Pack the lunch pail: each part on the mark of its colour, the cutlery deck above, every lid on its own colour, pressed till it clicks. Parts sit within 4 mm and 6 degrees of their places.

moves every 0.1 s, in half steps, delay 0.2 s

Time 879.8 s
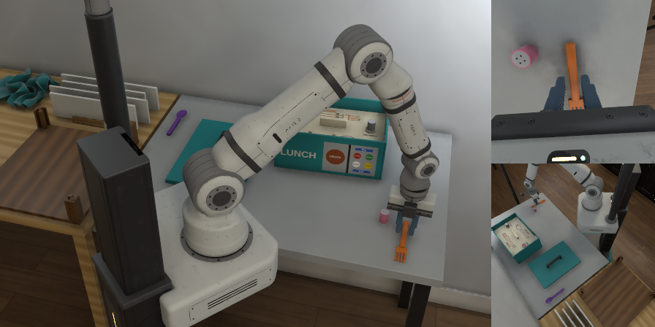C538 R603795546499600500595501469021e559656530

hold
R500498500500500500485
hold
hold
hold
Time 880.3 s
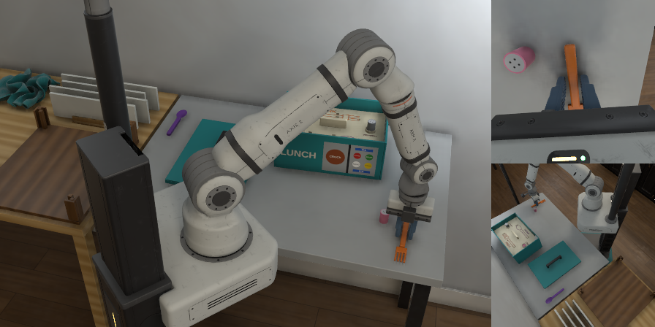C538 R603798546499600500595501469021e560658531

hold
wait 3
R500480500
R498454503500498500500
R494422520500492500500
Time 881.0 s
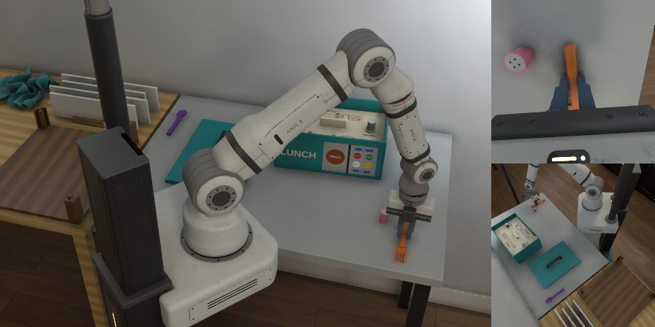C538 R603798546499600500595501469013e560658531

R485400539500484500500
R476394566500468500500
R467400589500454500500
R463414609500444500500
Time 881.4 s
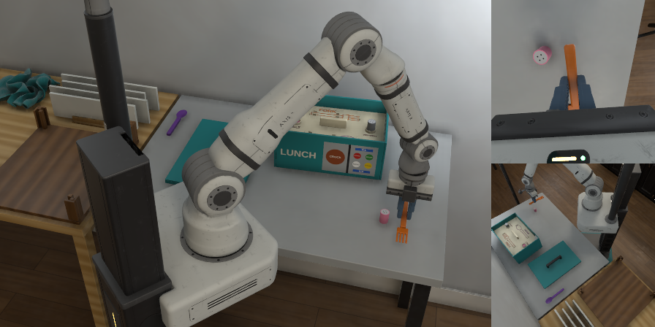C538 R601781551500600500597500476013e552649531

R461424616500440500500
R457436621500438500500
R456444626502436501500
R456456630502436501500
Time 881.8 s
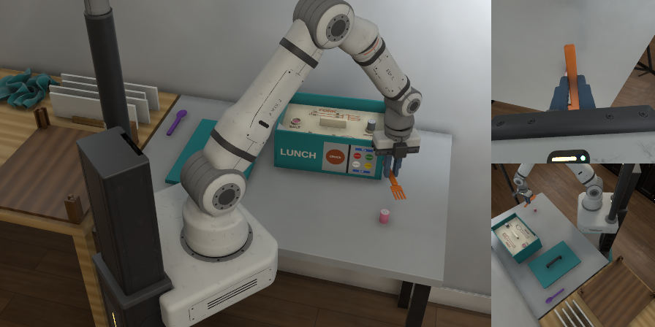C538 R593764573500600499599500516013e538640538

R456462633502438501500
R454468633500438500500
R452472635500438500500
R452480635502438501500
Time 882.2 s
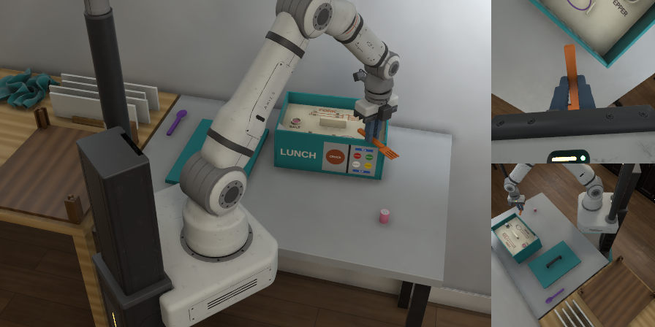C538 R583755600500600500582500557013e530639548

R454486636502438501500
R454496636502440501500
R454506636502444501500
R455522627502456501500
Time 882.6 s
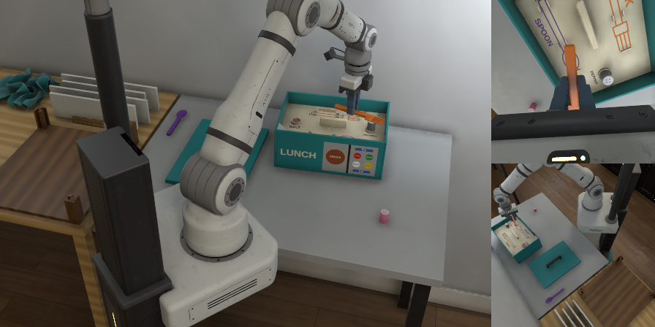C538 R573751627500600499549500587013e526645561

R460538613500470500500
R474546577501484498500
R486544541
R496526512
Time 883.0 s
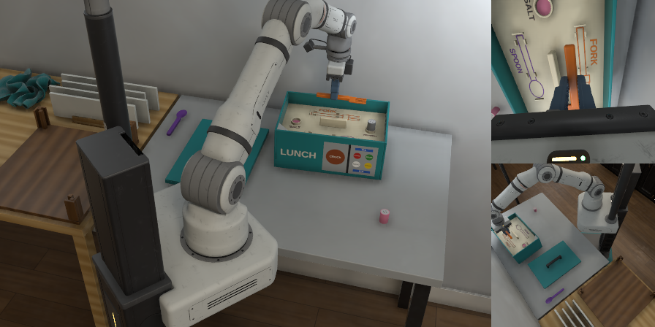C538 R565755650500600499524501597013e523658576

R499510502502502501500
hold
R501500498
R500502500
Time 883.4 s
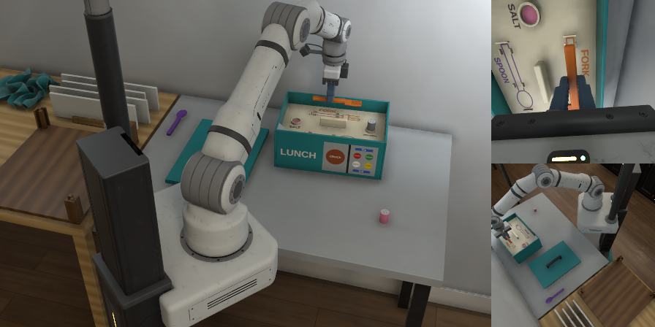C538 R563761655500600500522500598013e523664580

R497520500
R494538498
R494548498
R497542500
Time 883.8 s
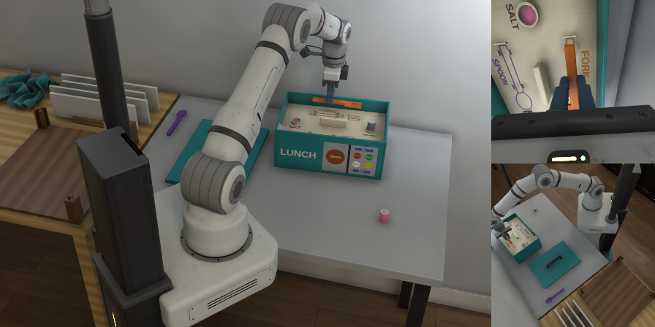C538 R563764655500600500522500597013e523664581

R500526500
hold
hold
hold
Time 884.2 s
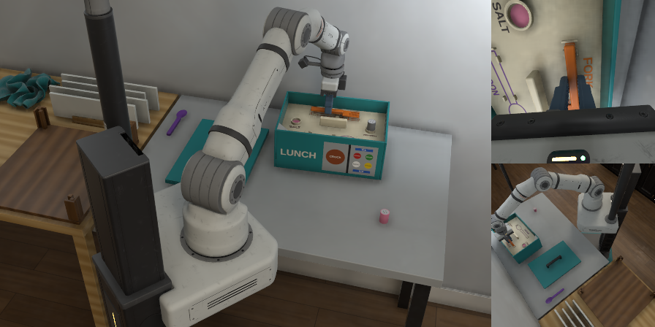C538 R563771655500600500522500597013e524668583

R500500500
R500502500498498499500
R500504500500498497500
R500506500
R500508500
